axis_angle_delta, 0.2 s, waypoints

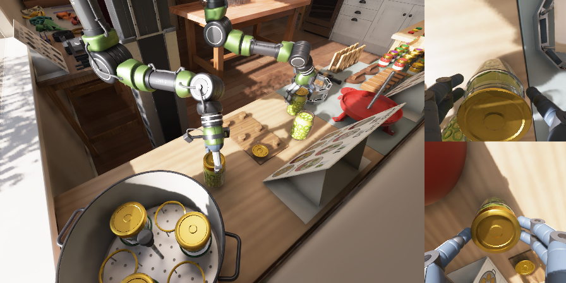R 477 -93 134, -1 1 -100, -90 44 1, 64, tips 0 -41 145, 12 40 146, -12 41 146. L 414 478 83, 0 0 -100, 38 93 0, 94, tips 0 56 145, 12 -55 147, -12 -55 147. Base. Camera 787 -332 641, -54 41 -73, 62 79 -2

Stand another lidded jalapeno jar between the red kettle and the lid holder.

right position: -0.1 0.0 -0.6; rotation: -0.02 0.00 -1.00 32.0; gripper: 5.0; thumb: 0.0 3.2 -0.8; index: 0.0 -2.6 -0.5; middle: 0.0 -2.7 -0.5
left position: 0.1 0.0 0.0; rotation: 0.41 -0.84 0.36 0.1; gripper: 9.5; thumb: 0.0 0.1 0.0; index: 0.0 -0.1 0.0; middle: 0.0 -0.1 0.0
